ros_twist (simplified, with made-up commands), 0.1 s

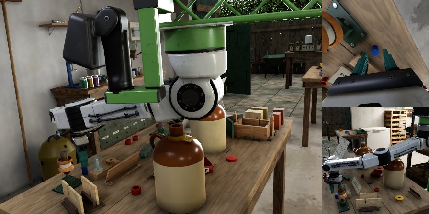R 874 -348 57, 0 0 -100, 66 -75 0, 44. Base. Camera 251 664 551, 24 -94 -24, -97 -23 -8

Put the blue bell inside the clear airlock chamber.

twist: {linear: {x: -0.006, y: 0.000, z: -0.053}, angular: {x: 0.00, y: 0.00, z: 0.00}}
gripper: {position: 0.044}
cmd_vel: {linear: {x: 0.000, y: 0.000}, angular: {z: 0.00}}
